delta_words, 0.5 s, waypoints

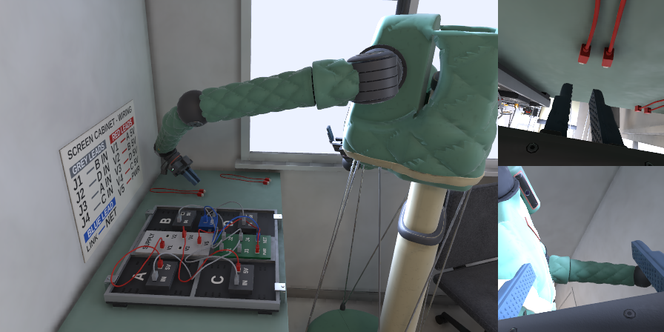R 399 486 1450, -40 -86 -31, -78 14 60, 110. L -231 733 1442, 69 67 -25, 33 0 94, 21. Base. Camera 1664, 0 41 91, 100 -1 0

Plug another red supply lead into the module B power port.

R right 0 tipaway 0 L right 4 down 49 near 6 cw 1 tipleft 1 B500500500
